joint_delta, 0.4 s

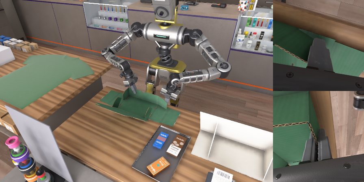R joints 46 41 -66 113 67 -78 -26, 366 -84 57, -1 34 -94, -100 1 1, 3. L joints 56 52 -78 113 72 -72 59, 373 157 44, 0 -23 -97, 1 97 -23, 0. Torso joints 442. Base. Camera 1355 516 892, -70 -42 -58, -48 87 -4

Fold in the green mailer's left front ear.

R500500500498504499496497 L546366489389481436524500 B500500500
